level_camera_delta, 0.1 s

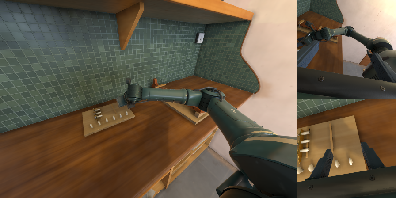R -137 328 483, -40 66 64, 84 -1 54, 60. L -287 47 124, 88 13 46, 47 -19 -86, 110. Base. Head -26 32. Camera 429, 0 53 85, 100 0 0

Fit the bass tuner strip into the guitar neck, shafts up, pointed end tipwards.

R448504492500500500500 L500500500
